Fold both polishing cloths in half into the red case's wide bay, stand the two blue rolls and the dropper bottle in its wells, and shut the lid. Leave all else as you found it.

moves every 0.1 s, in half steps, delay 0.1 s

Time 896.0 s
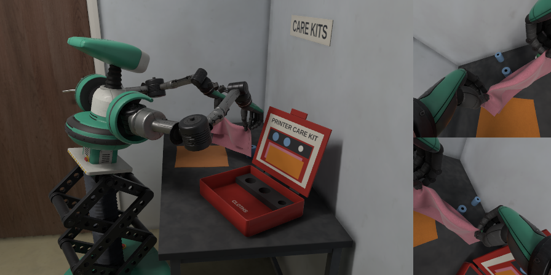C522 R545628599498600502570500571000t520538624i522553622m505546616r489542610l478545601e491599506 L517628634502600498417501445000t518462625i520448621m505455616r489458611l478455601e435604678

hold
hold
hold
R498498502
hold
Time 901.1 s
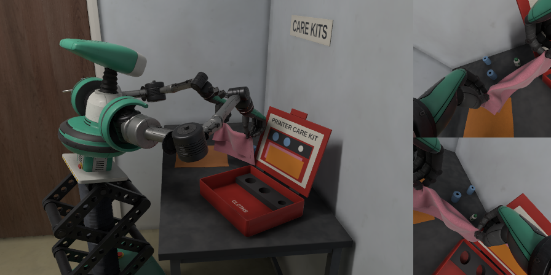C522 R545628576498600502573500569000t520538624i522553622m505546616r489542610l477544602e488599486 L518628612502600498415501448000t518462625i520448621m505455616r489458611l478455601e438604659

hold
B498498499
hold
B499498499
hold
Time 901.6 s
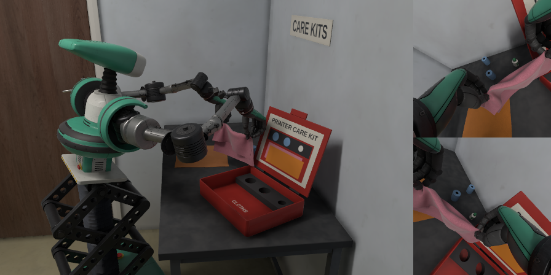C522 R544628574498600502573500568000t520538624i522553622m505546616r489542610l477544602e488599484 L518628611502600498415501448000t518462625i520448621m505455616r489458611l478455601e438604658

hold
B499500500
hold
B497497499
B494491497
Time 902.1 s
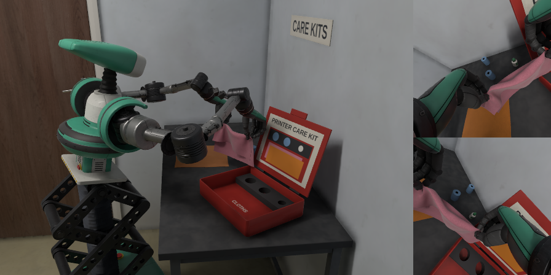C522 R544628574498600502573500568000t520538624i522553622m505546616r489542610l477544602e487599483 L518628610502600498415501448000t518462625i520448621m505455616r489458611l478455601e438604657

B488484494
R501500492502500500500 B483477492
R499498492 B478472490
B475467488
B472464486
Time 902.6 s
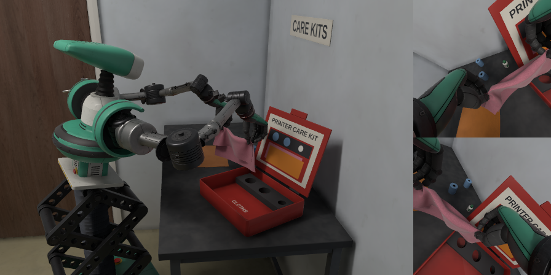C522 R544628556498600502575500566000t520538624i522553622m505546616r489542610l477544602e483599465 L518628593502600497413501450000t518462625i520448621m505455616r489458611l478455601e439604640

B470461485
B469460485
B469460485
B470461486
B473464487
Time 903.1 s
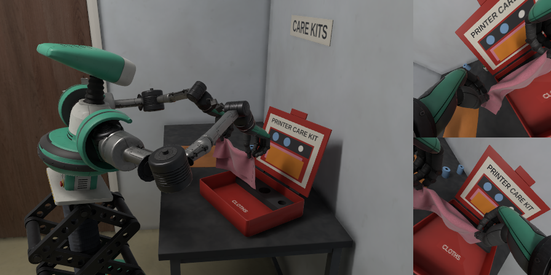C522 R540628522499600503578500562000t520538624i522553622m505546616r489542610l477544602e475599434 L517628561502600497411501455000t518462625i520448621m505455616r489458611l478455601e441604612

B476468488
B480474490
B484479492
B490486495
B495493498
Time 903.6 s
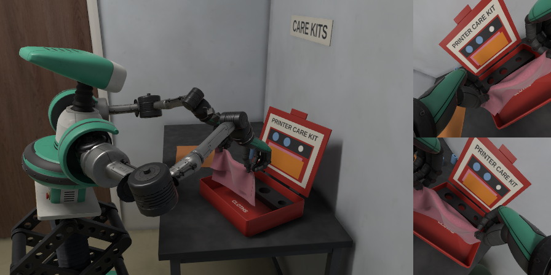C522 R537628499499600503581499559000t520538624i522553622m505546616r489542610l477544602e470599416 L515628538502600498409501458000t518462625i520448621m505455616r489458611l478455601e441604594

hold
L501500506498500502500
hold
L498498498
hold
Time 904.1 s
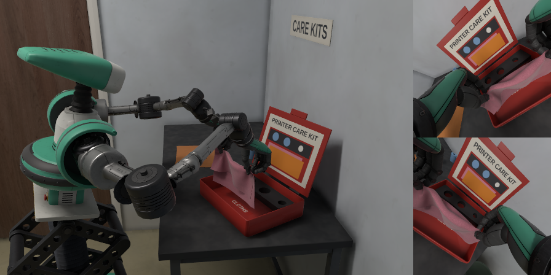C522 R537628498499600503581500559000t520538624i522553622m505546616r489542610l477544602e470599415 L515628538501600497409500458000t518462625i520448621m505455616r489458611l478455601e441604593

hold
hold
hold
hold
hold
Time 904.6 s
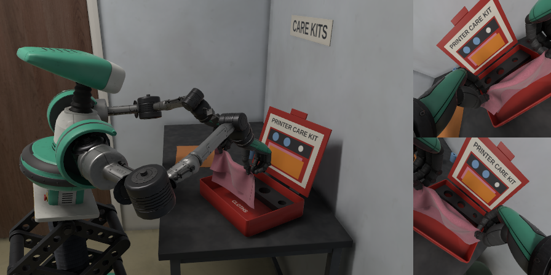C522 R537628498499600503581500559000t520538624i522553622m505546616r489542610l477544602e470599415 L515628538501600497409500458000t518462625i520448621m505455616r489458611l478455601e441604593

hold
hold
hold
hold
hold
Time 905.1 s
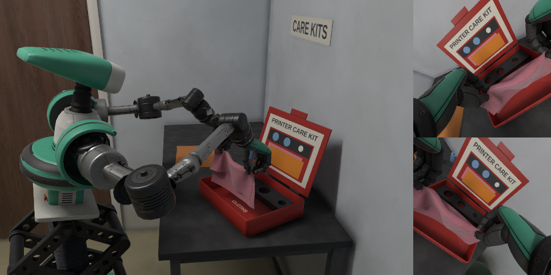C522 R537628498499600503581500559000t520538624i522553622m505546616r489542610l477544602e470599415 L515628538501600497409500458000t518462625i520448621m505455616r489458611l478455601e441604593

hold
hold
hold
hold
hold
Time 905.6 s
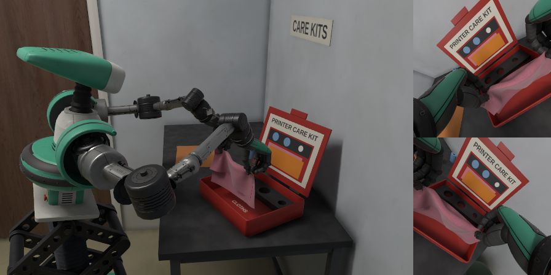C522 R537628498499600503581500559000t520538624i522553622m505546616r489542610l477544602e470599415 L515628538501600497409500458000t518462625i520448621m505455616r489458611l478455601e441604593

hold
hold
R494520497 L494520497
R486540495 L488542495
R483560492 L483560492500502500500
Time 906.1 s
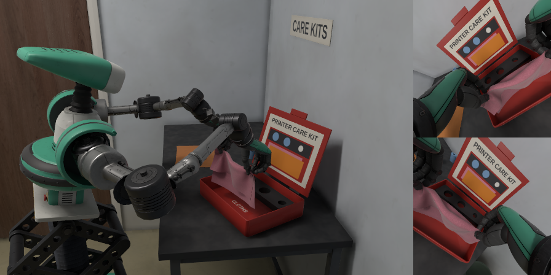C522 R536631498499600503581500559000t520538624i522553622m505546616r489542610l477544602e468600414 L514631537501600497409500458000t518462625i520448621m505455616r489458611l478455601e441607594

R481568490500502500500 L483568492
R483574492 L484572494500502500500
R490572497500502502500 L492572497500502500500
R506564505497500506500 L507564507497502506500e493524505
R523554512495500512500 L521556514495502512500e498516500
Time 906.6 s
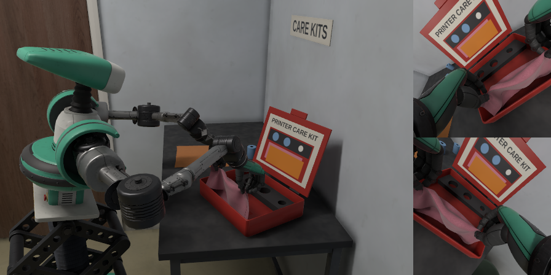C522 R533648496498600502581501558000t520538624i522553622m505546616r489542610l477544602e466603412 L511648536501600497408500460000t518462625i520448621m505455616r489458611l478455601e439616596

R534546520493500513500 L534546520493502513500e501512494
R538544524493500513500 L538544522493500513500
R536538522493500511500 L538536522493500511500
R534534520493500509500i498489495 L532534519493500511500
R530532517493498509500 L528532517493500509500
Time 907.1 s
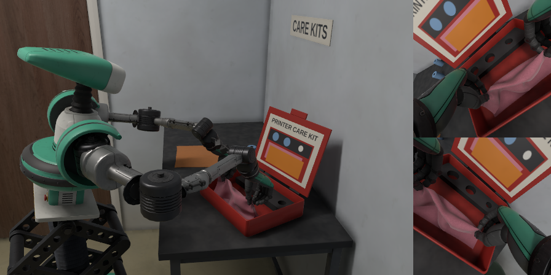C522 R541660501486599496580514558000t520538624i522553621m505546616r489542610l477544602e477604423 L519660541489599491409486461000t518462625i520448621m505455615r489458611l478455601e439619593

R529530515495498510500e530498541 L526532517493500509500e508494485
R527532515495500510500 L527530515493502509500e508484485
R527528515495500510500 L527528515495502510500e510480481
R523530514493500509500 L525530515495500510500e510484479
R521526512495500508500 L521526512495500508500e508486479
